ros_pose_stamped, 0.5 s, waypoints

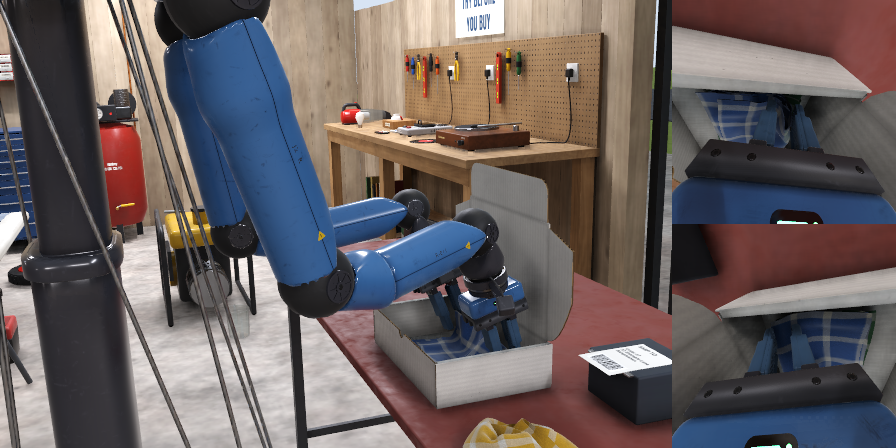R 529 -19 46, 28 3 -96, -96 -1 -28, 23. L 513 151 49, 28 -24 -93, 96 8 27, 23. Base. Camera -7 -1003 527, 25 94 -22, 96 -26 -5
right_pose: {position: {x: 0.5288, y: -0.0186, z: 0.0461}, orientation: {x: -0.704, y: 0.696, z: -0.088, w: 0.109}}
right_gripper: {position: 0.0231}
left_pose: {position: {x: 0.5132, y: 0.1505, z: 0.0489}, orientation: {x: 0.677, y: 0.711, z: 0.009, w: 0.190}}
left_gripper: {position: 0.0234}
base: {forward: 0.0000, left: 0.0000, turn_left: 0.000}

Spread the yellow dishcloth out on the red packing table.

right_pose: {position: {x: 0.4963, y: -0.0144, z: 0.1044}, orientation: {x: -0.704, y: 0.696, z: -0.092, w: 0.109}}
left_pose: {position: {x: 0.4870, y: 0.1541, z: 0.1041}, orientation: {x: 0.686, y: 0.709, z: 0.047, w: 0.155}}
base: {forward: -0.0001, left: 0.0001, turn_left: 0.000}
